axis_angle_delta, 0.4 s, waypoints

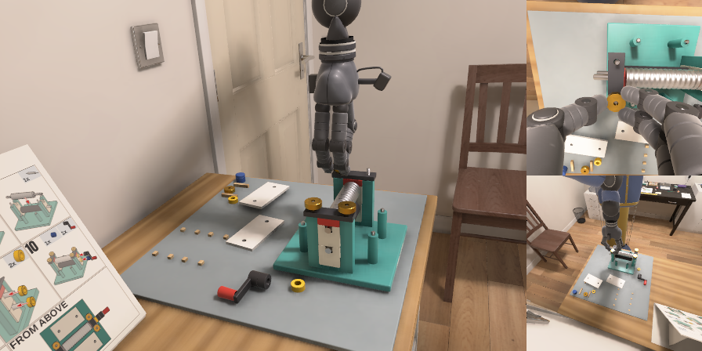R 690 -116 147, 0 0 -100, 41 91 0, 15, tips 0 -20 176, 15 18 178, -15 16 177. Camera 778 612 429, 7 -92 -38, -100 -4 -8

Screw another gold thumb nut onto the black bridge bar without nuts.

position: -0.1 0.1 0.1; rotation: -0.01 0.01 -1.00 44.5; gripper: 0.0; thumb: 0.0 1.2 -0.4; index: 0.0 -1.0 -0.3; middle: 0.0 -0.7 -0.3
